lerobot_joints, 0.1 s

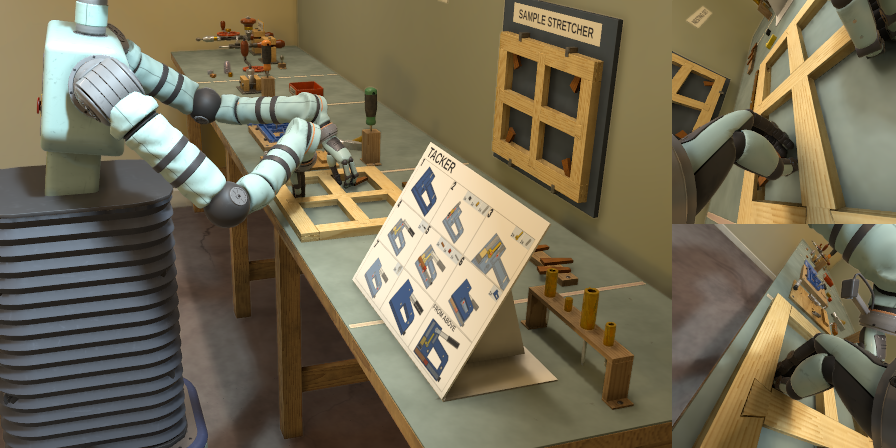R joints 45 22 -33 93 82 -89 -1, 490 -18 15, 0 0 -100, 27 96 0, 0, tips 11 36 102, 18 41 105, 3 42 105. L joints 58 23 -36 68 72 -69 -9, 627 57 15, 16 8 -98, -49 87 0, 13, tips 13 -26 105, 18 -52 105, 3 -52 106. Torso joints 212. Base. Camera 36 -1810 693, 27 89 -37, 96 -29 0
{"right_j1.pos": 44.7, "right_j2.pos": 21.9, "right_j3.pos": -32.7, "right_j4.pos": 92.9, "right_j5.pos": 81.7, "right_j6.pos": -89.2, "right_j7.pos": -1.0, "right_grip.pos": 0, "right_thumb_x.pos": 10.6, "right_thumb_y.pos": 36.4, "right_thumb_z.pos": 102.4, "right_index_x.pos": 18.5, "right_index_y.pos": 41.4, "right_index_z.pos": 105.0, "right_middle_x.pos": 3.0, "right_middle_y.pos": 42.1, "right_middle_z.pos": 104.8, "left_j1.pos": 58.2, "left_j2.pos": 23.2, "left_j3.pos": -36.5, "left_j4.pos": 68.3, "left_j5.pos": 71.6, "left_j6.pos": -69.0, "left_j7.pos": -8.8, "left_grip.pos": 16, "left_thumb_x.pos": 12.6, "left_thumb_y.pos": -26.2, "left_thumb_z.pos": 104.6, "left_index_x.pos": 17.8, "left_index_y.pos": -52.0, "left_index_z.pos": 104.9, "left_middle_x.pos": 3.3, "left_middle_y.pos": -52.1, "left_middle_z.pos": 105.6, "t1.pos": 211.9, "forward.pos": 0.0, "left.pos": 0.0, "turn_left.pos": 0.0}

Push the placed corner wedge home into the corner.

{"right_j1.pos": 44.4, "right_j2.pos": 22.2, "right_j3.pos": -32.8, "right_j4.pos": 93.7, "right_j5.pos": 81.8, "right_j6.pos": -89.4, "right_j7.pos": -0.6, "right_grip.pos": 0, "right_thumb_x.pos": 10.6, "right_thumb_y.pos": 37.8, "right_thumb_z.pos": 101.9, "right_index_x.pos": 18.1, "right_index_y.pos": 39.8, "right_index_z.pos": 104.4, "right_middle_x.pos": 3.2, "right_middle_y.pos": 41.6, "right_middle_z.pos": 105.2, "left_j1.pos": 59.0, "left_j2.pos": 23.0, "left_j3.pos": -36.0, "left_j4.pos": 66.0, "left_j5.pos": 72.4, "left_j6.pos": -68.4, "left_j7.pos": -10.8, "left_grip.pos": 16, "left_thumb_x.pos": 12.2, "left_thumb_y.pos": -26.8, "left_thumb_z.pos": 103.7, "left_index_x.pos": 17.8, "left_index_y.pos": -52.0, "left_index_z.pos": 104.9, "left_middle_x.pos": 3.3, "left_middle_y.pos": -52.7, "left_middle_z.pos": 104.7, "t1.pos": 211.9, "forward.pos": 0.1, "left.pos": 0.0, "turn_left.pos": 0.0}
